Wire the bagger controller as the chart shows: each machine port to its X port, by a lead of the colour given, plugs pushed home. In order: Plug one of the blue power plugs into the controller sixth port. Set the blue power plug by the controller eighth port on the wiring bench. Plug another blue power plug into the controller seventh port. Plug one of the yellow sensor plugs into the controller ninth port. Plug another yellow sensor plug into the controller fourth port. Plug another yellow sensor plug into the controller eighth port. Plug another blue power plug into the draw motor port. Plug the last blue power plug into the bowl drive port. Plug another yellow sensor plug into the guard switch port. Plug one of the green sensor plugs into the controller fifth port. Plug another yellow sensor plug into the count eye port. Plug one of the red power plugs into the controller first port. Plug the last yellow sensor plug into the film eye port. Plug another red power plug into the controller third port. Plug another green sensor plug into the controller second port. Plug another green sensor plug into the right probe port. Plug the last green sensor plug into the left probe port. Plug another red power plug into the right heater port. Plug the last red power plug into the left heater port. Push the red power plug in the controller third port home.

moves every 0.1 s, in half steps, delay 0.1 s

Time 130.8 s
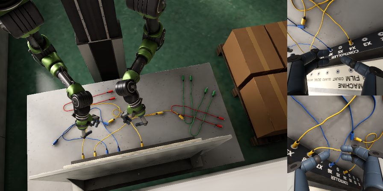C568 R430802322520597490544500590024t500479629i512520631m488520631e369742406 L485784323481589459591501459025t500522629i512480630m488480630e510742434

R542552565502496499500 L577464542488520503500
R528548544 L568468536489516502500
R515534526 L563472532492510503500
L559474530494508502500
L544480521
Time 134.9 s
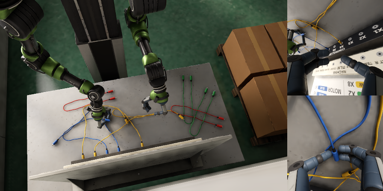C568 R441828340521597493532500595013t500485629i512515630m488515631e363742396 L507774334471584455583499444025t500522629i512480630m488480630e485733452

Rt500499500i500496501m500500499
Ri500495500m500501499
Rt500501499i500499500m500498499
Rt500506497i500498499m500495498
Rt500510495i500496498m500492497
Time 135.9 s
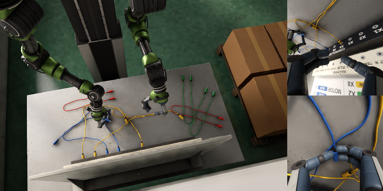C568 R441828340521597493532500595005t500489628i512510630m488512631e363742396 L507774334471584455583499444025t500522629i512480630m488480630e485733452

R503492501t500511493i500493495m500489494
R504480499t500516489i500488493m500485491
R512464497t500517488i500487492m500484490
R515452494
R522450493
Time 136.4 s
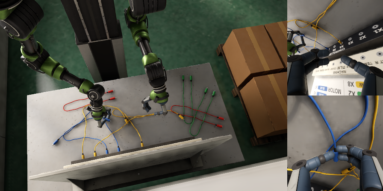C568 R442824340521597493532500595003t500491626i512510630m488512631e362742397 L507774334471584455583499444025t500522629i512480630m488480630e485733452

R522454493
R517468496
hold
hold
hold
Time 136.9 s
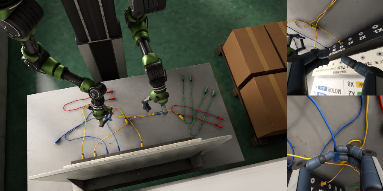C568 R445817339521597493532500595003t500491626i512510630m488512631e363742396 L507774334471584455583499444025t500522629i512480630m488480630e485733452

R500498500
hold
R498492497
R496482491
R490470478500506500500
R482460464500514500500
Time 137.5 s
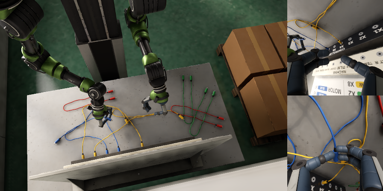C568 R445815338521597493532500595003t500491626i512510630m488512631e363742396 L507774334471584455583499444025t500522629i512480630m488480630e485733452

R473454450498524501500
R467450438499534503500
R463450428499542503500
R461450422499546503500
R461450422499548503500
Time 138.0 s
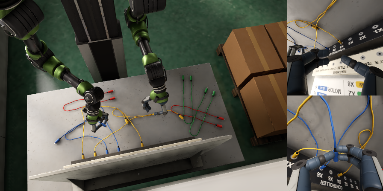C568 R439806326519598489551500586003t500491626i512510630m488512631e368743399 L507774334471584455583499444025t500522629i512480630m488480630e485733452

R461450422499548503500
R461450422501548504500
R460450423501546504500
R461450422501546504500
R461450422499546503500
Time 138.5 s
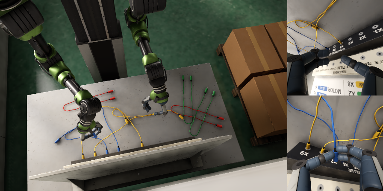C568 R430795309513598484577501564003t500491626i512510630m488512631e379746395 L507774334471584455583499444025t500522629i512480630m488480630e485733452

R463452421499546503500
R465458420499546503500
R471472423501540504500
R482488428499530503500
R491502441501518502500
